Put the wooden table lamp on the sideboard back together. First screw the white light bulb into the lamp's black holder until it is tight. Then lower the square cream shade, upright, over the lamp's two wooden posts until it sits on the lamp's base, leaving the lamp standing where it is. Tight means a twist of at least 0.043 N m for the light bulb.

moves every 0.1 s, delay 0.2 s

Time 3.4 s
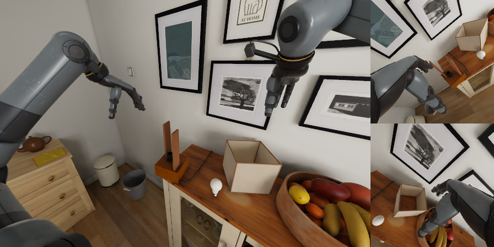C524 R567529345500600501559499581096t517487622i529606624m506607625r482607621e588518252 L446537362501600501441501419096t517513622i529394623m506393625r482393621e391553293

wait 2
Lr501511501
Lr504542495
Lr505563468
Lr504552450
Lr501525456
Lr500505478
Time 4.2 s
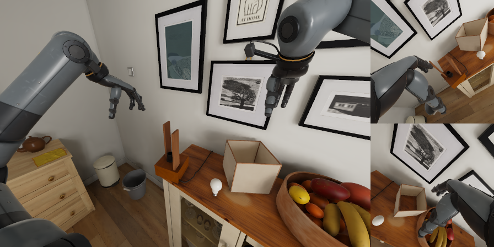C524 R567529345500600501559499581096t517487622i529606624m506607625r482607621e588518252 L446537362501600501441501419096t517513622i529394623m506393625r486435615e391553293

Lr500501493
Lr500500495
Lr500499496e501503503
Le503508508
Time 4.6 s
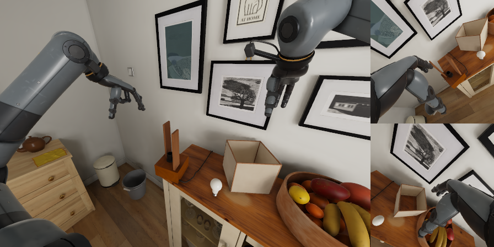C524 R567529345500600501559499581096t517487622i529606624m506607625r482607621e588518252 L446537362501600501441501419096t517513622i529394623m506393625r487461571e391553293

Le505511512
R500500500 Le505510511
Le505511511
Le506511512
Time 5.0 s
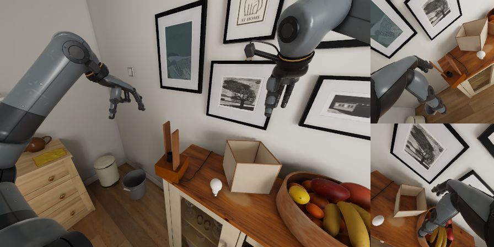C524 R567529345500600501559499581096t517487622i529606624m506607625r482607621e588518252 L446537362501600501441501419096t517513622i529394623m506393625r487460567e392556296

Le506510511
Le507511513
R501499498 L502502499500501500500t500498501i500502501m500502500e507511512
R509500483 L509521493498510502500t500496501
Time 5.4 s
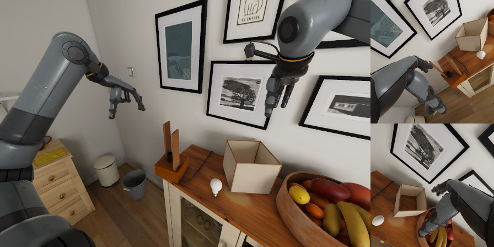C524 R567529345500600501559499581096t517487622i529606624m506607625r482607621e588518252 L446537362501600501441501419096t517513622i529394623m506393625r487460567e394560301

R519500464 L516543487496519504500t500486504i500507502m500507501r500500498
R524499454 L521551482496523505500t500498501i500502501m500503500r500501500
R524500454 L523552480496524506500r500501500e497524489
R516500471 L525552483497525507500r500500501
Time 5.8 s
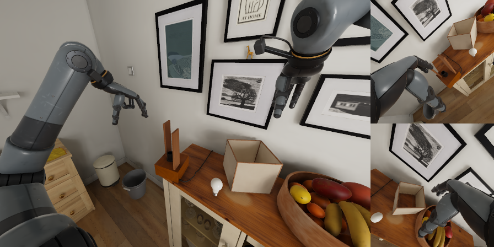C525 R571528338500600501559499581096t517487622i529606623m506607625r482607621e595518245 L450547359497600498430497429095t517508623i529397624m506396625r487460567e396568302

R505500491 L528552486497525506500
L533548491497525506500
L540542494498526507500
L549534495499526507500
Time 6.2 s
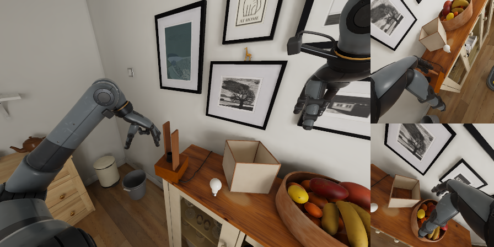C524 R577529326500600502559499581096t517487622i529606623m506607625r482607621e603520236 L460571352486599497409486460094t517508623i529397625m506397625r487460567e395577300

L553527495500524506500e511458524
L540518497501517504500
L524509499501509502500
L515505501501506500500
